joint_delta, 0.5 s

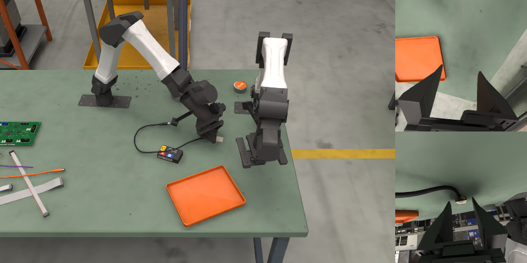R joints 64 23 108 12 75 -17, 235 130 18, 3 64 -76, -100 7 1, 45. L joints 3 27 73 85 86 16, 388 257 118, -8 -6 -99, -23 97 -4, 75. Camera 1179 157 988, -70 -6 -71, -8 100 -1

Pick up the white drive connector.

R500505502496498498501
